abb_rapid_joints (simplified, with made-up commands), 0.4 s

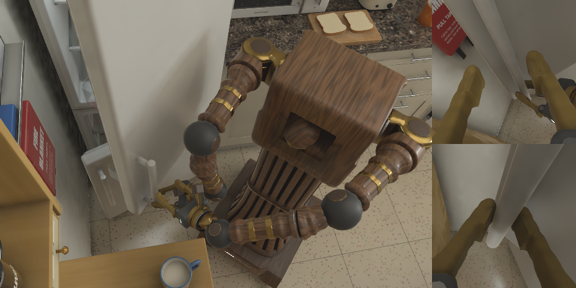R joints 97 -2 12 105 -119 -81 1, 448 -320 829, 50 -76 -41, -84 -55 1, 21. L joints 100 -11 51 58 29 -43 68, 470 -245 1034, -23 -90 -37, -96 28 -7, 50. Torso joints 435. Camera 827 23 2087, -46 -20 -86, -53 84 9
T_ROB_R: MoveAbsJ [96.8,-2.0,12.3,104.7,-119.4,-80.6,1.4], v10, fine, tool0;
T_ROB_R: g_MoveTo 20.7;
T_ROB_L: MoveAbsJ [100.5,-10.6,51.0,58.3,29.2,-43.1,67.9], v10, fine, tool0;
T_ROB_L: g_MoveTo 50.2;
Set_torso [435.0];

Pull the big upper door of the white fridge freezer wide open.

T_ROB_R: MoveAbsJ [96.6,-4.4,14.6,106.3,-119.6,-82.6,1.6], v80, fine, tool0;
T_ROB_R: g_MoveTo 0.4;
T_ROB_L: MoveAbsJ [100.6,-10.6,51.0,58.2,29.2,-43.1,68.1], v10, fine, tool0;
Set_torso [433.8];
